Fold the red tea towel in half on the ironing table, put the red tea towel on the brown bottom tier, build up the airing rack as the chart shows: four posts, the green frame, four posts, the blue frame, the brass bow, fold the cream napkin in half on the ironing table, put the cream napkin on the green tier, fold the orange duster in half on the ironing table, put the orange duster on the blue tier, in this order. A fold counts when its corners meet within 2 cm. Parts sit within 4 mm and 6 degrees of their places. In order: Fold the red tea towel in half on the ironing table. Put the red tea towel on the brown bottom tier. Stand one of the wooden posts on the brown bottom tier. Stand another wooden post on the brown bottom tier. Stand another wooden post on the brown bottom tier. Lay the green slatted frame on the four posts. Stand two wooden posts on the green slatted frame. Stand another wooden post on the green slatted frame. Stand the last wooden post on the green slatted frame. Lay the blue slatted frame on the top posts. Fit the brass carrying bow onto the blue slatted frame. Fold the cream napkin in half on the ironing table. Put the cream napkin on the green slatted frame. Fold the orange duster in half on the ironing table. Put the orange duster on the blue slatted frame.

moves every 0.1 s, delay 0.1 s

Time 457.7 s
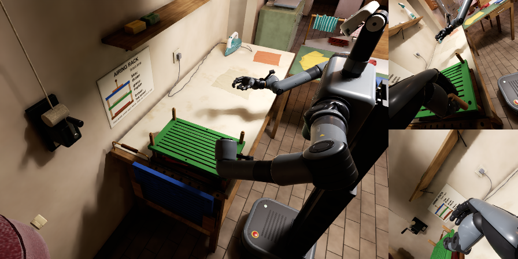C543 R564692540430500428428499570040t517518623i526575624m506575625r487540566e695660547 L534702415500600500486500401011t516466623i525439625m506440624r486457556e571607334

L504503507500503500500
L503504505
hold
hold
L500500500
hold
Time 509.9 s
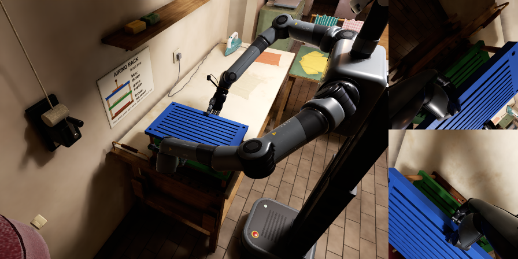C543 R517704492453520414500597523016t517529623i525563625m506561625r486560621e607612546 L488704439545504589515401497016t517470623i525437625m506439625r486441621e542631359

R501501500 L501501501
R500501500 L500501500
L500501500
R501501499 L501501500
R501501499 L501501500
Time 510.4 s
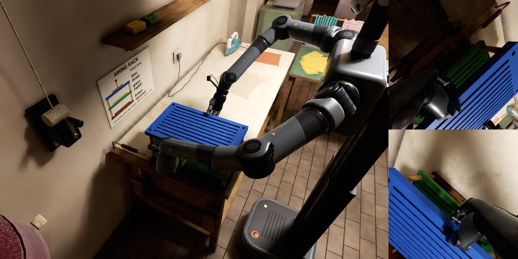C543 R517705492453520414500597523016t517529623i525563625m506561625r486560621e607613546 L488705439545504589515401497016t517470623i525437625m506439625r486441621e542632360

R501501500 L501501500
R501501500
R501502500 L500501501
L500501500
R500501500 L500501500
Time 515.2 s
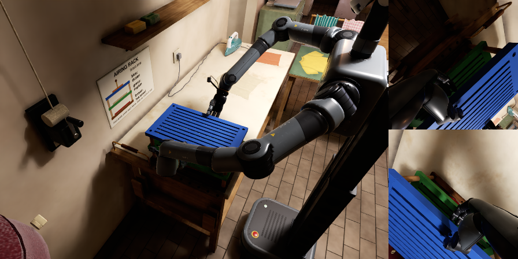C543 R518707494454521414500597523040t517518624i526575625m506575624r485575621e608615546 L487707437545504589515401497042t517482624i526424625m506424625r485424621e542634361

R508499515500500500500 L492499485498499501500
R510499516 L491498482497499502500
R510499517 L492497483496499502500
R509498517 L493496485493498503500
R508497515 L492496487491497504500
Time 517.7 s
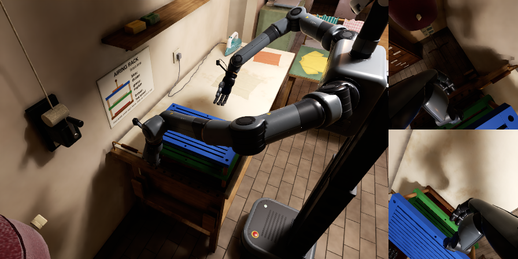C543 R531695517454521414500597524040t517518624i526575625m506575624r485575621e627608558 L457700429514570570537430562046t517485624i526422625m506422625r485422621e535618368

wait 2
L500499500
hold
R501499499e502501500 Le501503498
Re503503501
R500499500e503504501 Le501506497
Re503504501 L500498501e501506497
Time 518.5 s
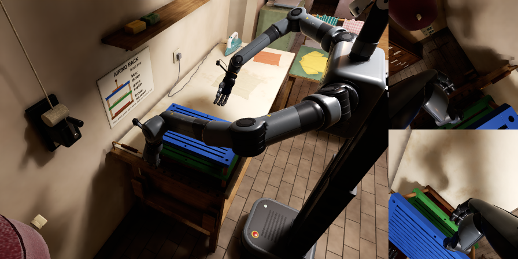C543 R531695516454521414500597524040t517518624i526575625m506575624r485575621e627609559 L457700429514570571536430562046t517485624i526422625m506422625r485422621e535620367

Re504505501 Le501508497
Re504505501 Le501507496
R500499500e504506500 Le501508497
Re506508501 Le501511496
Re506508501 Le502511497
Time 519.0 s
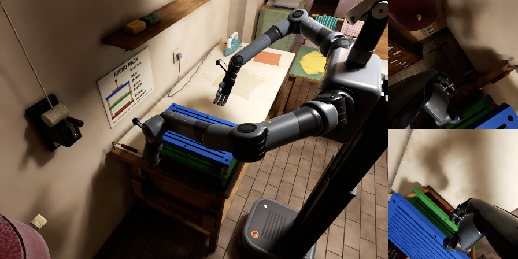C543 R531695516454521414500597524040t517518624i526575625m506575624r485575621e629611559 L457700429514570571537430562046t517485624i526422625m506422625r485422621e536623366

Re505507500 Le501509497
Re505509500 Le501511497
Re506510500 Le502512497
Re506511500 Le502513498
Re507512500 Le502514498
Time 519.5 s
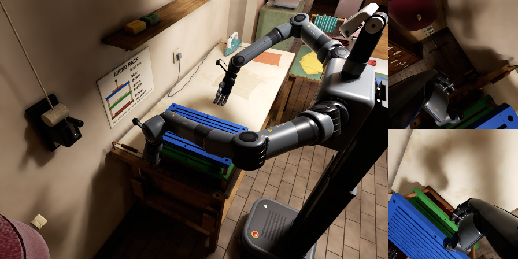C543 R531695516454521414500597524040t517518624i526575625m506575624r485575621e633617559 L457700429514570570537430562046t517485624i526422625m506422625r485422621e537631364

R500499500e506512500 Le501514498
Re506511500 Le501513498
Re505511499 Le501512499
Re505512499 Le501513499
Re505513499 Le501514499
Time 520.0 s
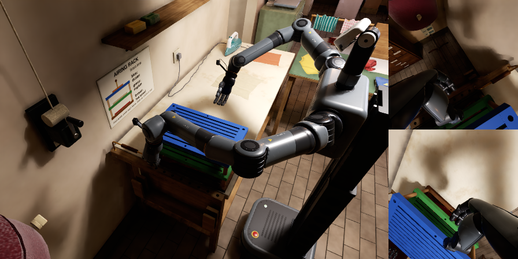C543 R531695516454521414500597524040t517518624i526575625m506575624r485575621e635622559 L457700429514570570537430562046t517485624i526422625m506422625r485422621e537636363

R500500500e505513499 Le501514500
Re505513499 Le501515500
Re504512499 Le501513500
R500500500e503510499 Le500510501
Re502508500
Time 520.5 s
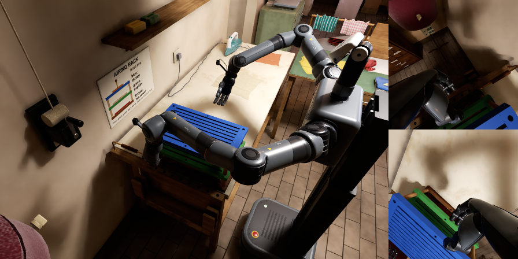C543 R531695517454521414500597524040t517518624i526575625m506575624r485575621e639630558 L457700429514570570537430562046t517485624i526422625m506422625r485422621e538645363

Re502506500 L500501500e500506500
R501501500 Le500506500
hold
hold
hold
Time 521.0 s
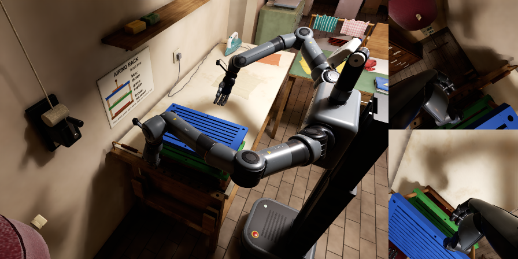C543 R531695516454521414500597523040t517518624i526575625m506575624r485575621e640632558 L457700429514570570537430562046t517485624i526422625m506422625r485422621e538647363

hold
hold
R502501499 L502500499 B502500500
R504500498 L504500498 B504500500
R505500497 L506500497 B506500500
R507501496 L507501496 B508500500
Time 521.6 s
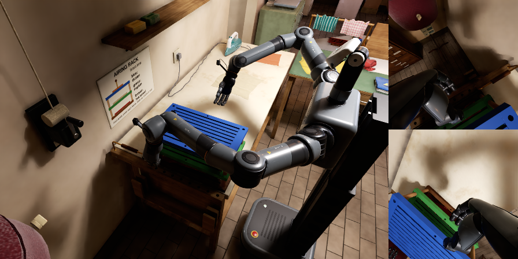C543 R531695516454521414500597524040t517518624i526575625m506575624r485575621e639632559 L457700429514570570537430562046t517485624i526422625m506422625r485422621e538647362

R510501495 L509500495 B511500500
R511500494 L511500494 B513500500
R511500494 L512501494 B514500500
R512500494 L512501494 B514500499
R514500493 L513500494 B515500499
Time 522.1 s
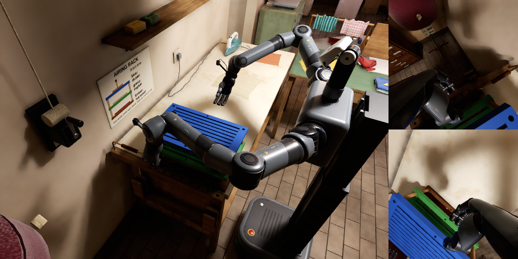C543 R531695516454521414500597524040t517518624i526575625m506575624r485575621e639631562 L457700429514570570537430562046t517485624i526422625m506422625r485422621e536645360

R514500493 L514499494 B515500500
R513500493 L513499493 B514500500
R512500493 L511500493 B513500500
R510500494 L510500494 B512500500
R508500496 L509500495 B511500500
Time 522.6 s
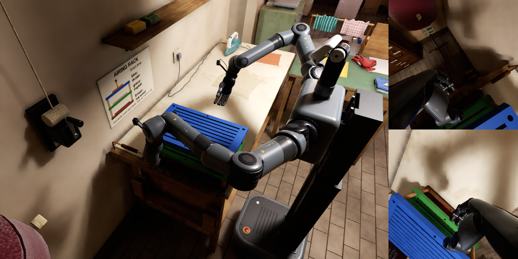C543 R531695516454521414500597523040t517518624i526575625m506575624r485575621e638630567 L457700430514570570537430562046t517485624i526422625m506422625r485422621e534643357

R507500496 L507500496 B508500500
R505500497 L505500498 B505500500
R504499498 L504499498 B503500500
R501499498 L503499496 B501500499
R499500497500499500500 L501500494501499500500 B500500495
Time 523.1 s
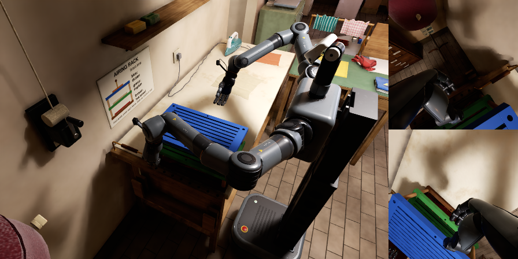C543 R531695516454521414500597523040t517518624i526575625m506575624r485575621e637629568 L457700429514570570537430562046t517485624i526422625m506422625r485422621e534642357

R498500496 L500500494 B500500490
R498500497500499500500 L500500495 B500500486
R498500499 L501500497 B500500487
R498500498500499500500 L501499496499499500500 B500500491
R496500495500498500500 L501499491499498500500
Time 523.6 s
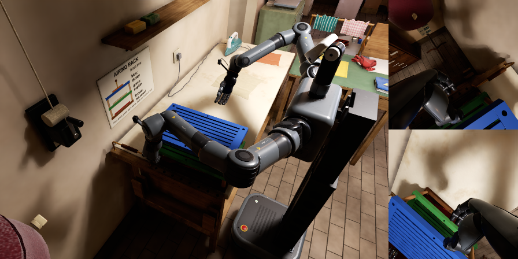C543 R533695519452521415501597523040t517518624i526575625m506575624r485575621e640629568 L456700433516569570538430560046t517485624i526422625m506422625r485422621e532642359

R495500492500498500500 L501500487500498500500 B500500499
R495500492500498500500 L501501487501498500500 B500500499
R496500495 L501500491 B500500497
R498500498 L501500495500499500500 B500500495
R499500499500499500500 L501499497 B500500492
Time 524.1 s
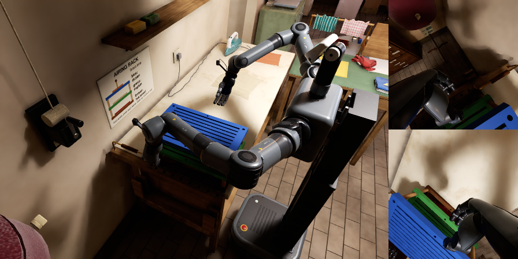C543 R531696517454521414500597523040t517518624i526575625m506575624r485575621e638630568 L457700430514569571537430561046t517485624i526422625m506422625r485422621e534640358

R498500498 L501500496 B500500490
R497500496500499500500e494497497 L501500493500499500500 B500500489
R496499494500498500500 L501500490500498500500 B500500489
R495499492500498500500 L501499487500498500500 B500500488
R494500492500498500500 L501499485500498500500 B500500487
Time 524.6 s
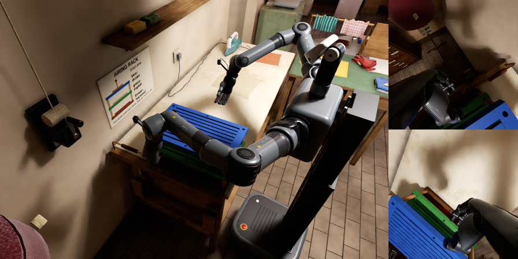C543 R533695518453521414501597523040t517518624i526575625m506575624r485575621e639629567 L456700432515569571538430560046t517485624i526422625m506422625r485422621e533640360

R494500492500498500500 L502500486500498499500 B500500486
R494500492500498500500 L502500485500497500500 B500500485
R493500491500497500500 L502500484499497500500 B500500484
R492500490500497500500 L502500482499497500500 B500500484
R492500489500497500500 L502500481500497500500 B500500483
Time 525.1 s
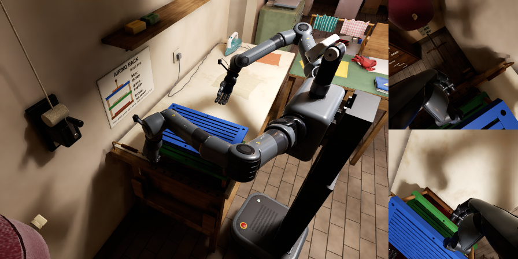C543 R533695519452521415501597523040t517518624i526575625m506575624r485575621e640629566 L456700434516570570538430561046t517485624i526422625m506422625r485422621e533638362

R492500489500497500500 L502500481500497500500 B500500483
R492500489500497500500 L502500480500497500500 B500500482
R492500488500497500500 L502500480500497500500 B500500482
R491500488500497501500 L502500480500497500500 B500500483
R491500489500497501500 L502500479500497500500 B500500483
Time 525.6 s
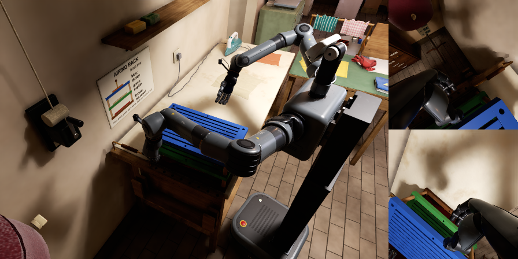C543 R533695519451521415501597523040t517518624i526575625m506575624r485575621e642630565 L456700435516569570539430560046t517485624i526422625m506422625r485422621e533635364

R491500488500496500500 L502500478500496500500 B500500483
R491499488500497500500e486498497 L502499479500496500500 B500500483
R491499489500497500500 L502499480500497500500 B500500484
R492500489500497500500 L502500480500497500500 B500500485
R492500490500497500500 L502500481500497499500 B500500486
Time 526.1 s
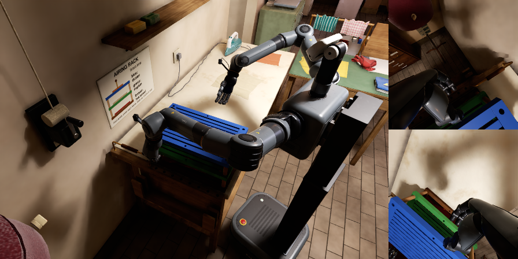C543 R533695519452521415501597523040t517518624i526575625m506575624r485575621e642630563 L456700434516569570539430560046t517485624i526422625m506422625r485422621e535633366

R492500490500497500500 L502500482500497499500 B500500487
R493500490500497500500 L502500483500497500500 B500500488
R494500491500497500500 L502500484e509499494 B500500489
R494500491500498500500 L502499485500498500500e508501494 B500500490
R494500493500498500500 L501499487500498500500 B500500491
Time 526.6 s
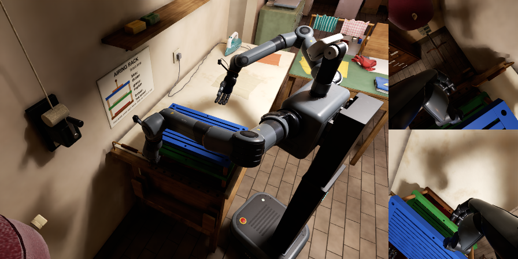C543 R533695518452521415501597523040t517518624i526575625m506575624r485575621e641632562 L457700433516569571538430560046t517485624i526422625m506422625r485422621e536631368

R495500494 L501500488499498500500 B500500493
R496500494500499500500 L501500489499498500500 B500500494
R496500495500499500500 L501500491 B500500496
R497500496500499500500 L501500493500499500500 B500500497
R498500497500499500500 L501500494
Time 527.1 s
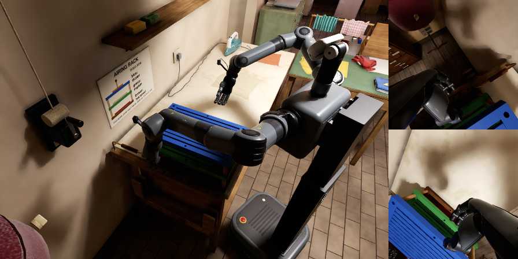C543 R532696518453521414501597523040t517518624i526575625m506575624r485575621e640632561 L456700431515570570537430561046t517485624i526422625m506422625r485422621e537630368

R498499497500499500500 L501500496500499500500
L501500497
R499500498 L500500497
hold
R500500500
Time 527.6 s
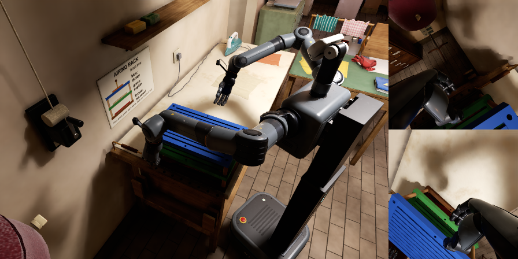C543 R531695517454521414501597523040t517518624i526575625m506575624r485575621e640633561 L457700430515570570537430561046t517485624i526422625m506422625r485422621e538630368

hold
hold
hold
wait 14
L494500502
L488501505499499501500
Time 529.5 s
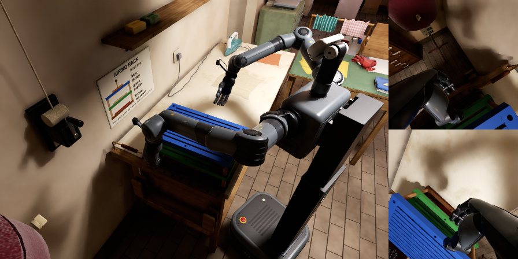C543 R531695517454521414501597523040t517518624i526575625m506575624r485575621e639633561 L456700430514570570537430561046t517485624i526422625m506422625r485422621e537630368

L482503509498499501500
L478505511497499501500
L476506511497499502500
L476506512497498502500
L477506512497498502500
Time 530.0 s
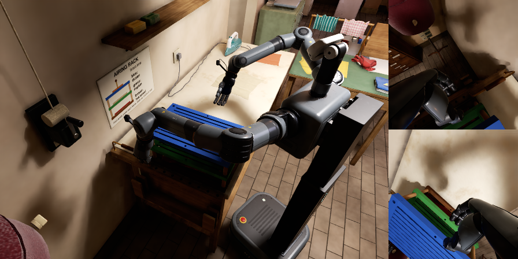C543 R531695517454521414501597523040t517518624i526575625m506575624r485575621e640633561 L445702435512573568537434565046t517485624i526422625m506422625r485422621e529633373

L478508511497498502500
L478509512497498502500
L479510512497499502500
L479510512498499502500
L479511512498499502500
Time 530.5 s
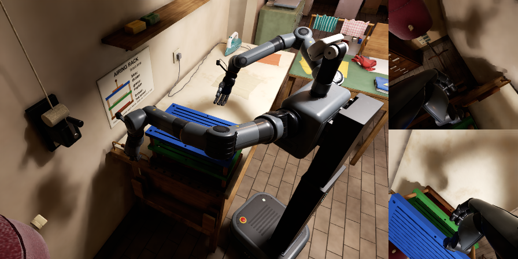C543 R531695517454521414501597523040t517518624i526575625m506575624r485575621e640633561 L433707441508577564537438569046t517485624i526422625m506422625r485422621e519639382

L481512513
L482514514
L483515514
L485516514
L486517515
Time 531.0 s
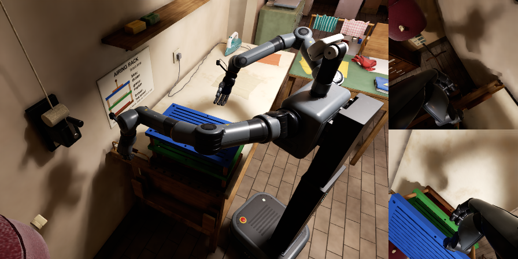C543 R531695517454521414501597523040t517518624i526575625m506575624r485575621e640633561 L422715449507578563538440570046t517485624i526422625m506422625r485422621e510647394

L487518515
L488518515
L489518515
L491517514e494510522
L493515512
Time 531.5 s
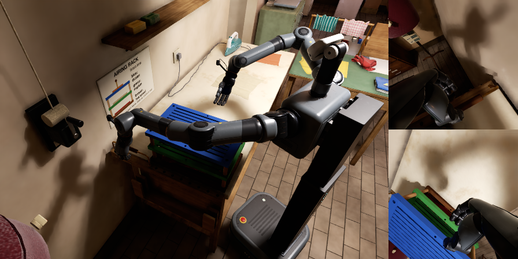C543 R531695517454521414501597523040t517518624i526575625m506575624r485575621e640633561 L415726458507577563538440570046t517485624i526422625m506422625r485422621e504656408

L495511509
L497508506
L499504503
hold
hold
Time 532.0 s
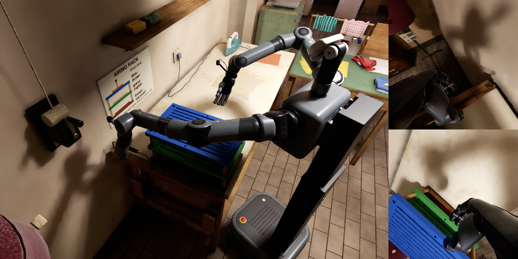C543 R531695517454521414501597523040t517518624i526575625m506575624r485575621e640633561 L414730461507578563538440570046t517485624i526422625m506422625r485422621e504659413

hold
L500502502
L500505504
L500507506
L501509508
L501510508
